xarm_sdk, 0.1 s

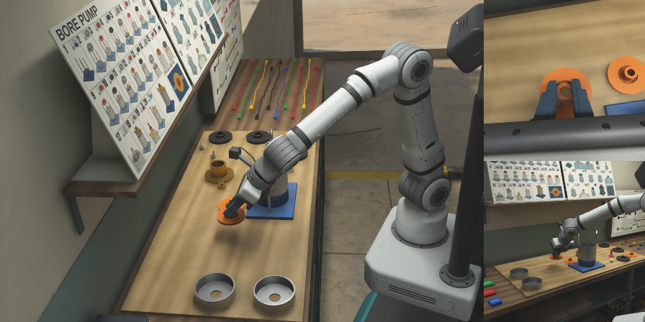R 452 410 90, 61 19 -77, 30 -95 0, 18. Base. Camera -178 1279 871, 48 -71 -51, -86 -51 -9
arm.set_servo_cartesian([451.6, 409.9, 90.3, -179.8, -39.9, 17.3])
arm.set_gripper_position(143)
base.move(0.0, 0.0, 0.0)

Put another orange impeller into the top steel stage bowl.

arm.set_servo_cartesian([451.2, 404.3, 141.0, -179.7, -39.9, 11.3])
arm.set_gripper_position(0)
base.move(-0.1, 0.0, 0.0)
